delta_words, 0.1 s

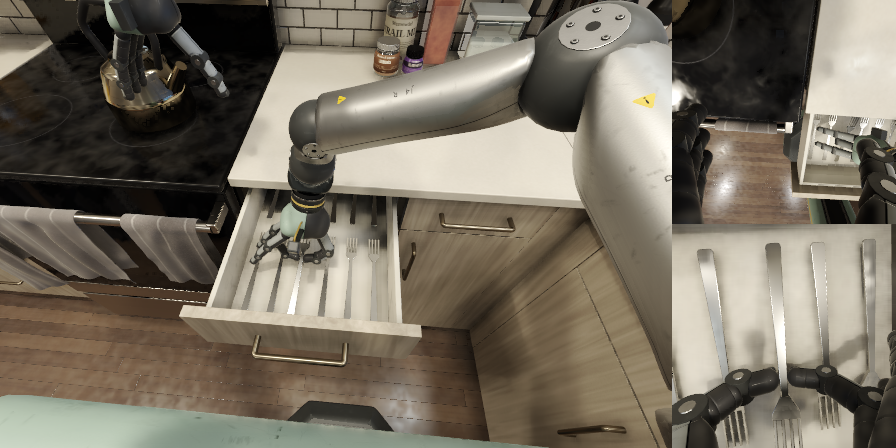R -73 545 322, -15 96 -22, -98 -13 12, 6, tips 0 -13 129, 23 91 138, 0 11 131, -23 90 138. L -266 258 488, 0 100 0, 100 0 -9, 126, tips 0 76 145, 23 -74 147, 0 -74 147, -23 -74 147. Camera 572, 0 79 61, 100 0 0

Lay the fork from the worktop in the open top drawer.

R right 1 down 4 away 2 close 6t500503499i500501499m500497499r500500500 L right 0 tipaway 0
